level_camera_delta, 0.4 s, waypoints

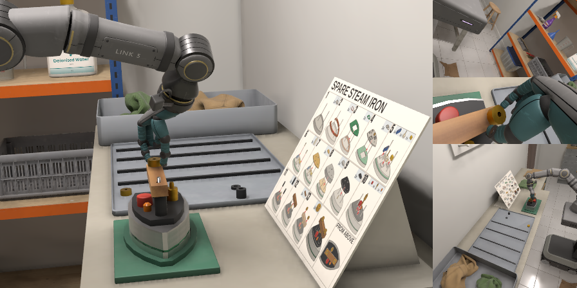R -124 316 1193, 0 100 0, -68 0 73, 19, tips 13 17 104, 13 62 106, 6 36 62. Base. Camera 467, -1 24 97, 100 4 0

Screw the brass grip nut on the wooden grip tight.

R499500500500500500491t500506500i500491499m500501500 B500500500
